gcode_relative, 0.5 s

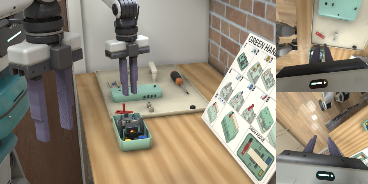R 323 -330 236, 0 0 -100, 52 85 0, 49. L 409 230 94, 1 0 -100, 85 52 0, 18. Base. Camera 529 -1031 574, -7 93 -36, 100 6 -3

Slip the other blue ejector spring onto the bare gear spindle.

T2 G91 G1 X-27.4 Y122.5 Z0.0 A-0.1 B-0.1 C29.2 S20.6
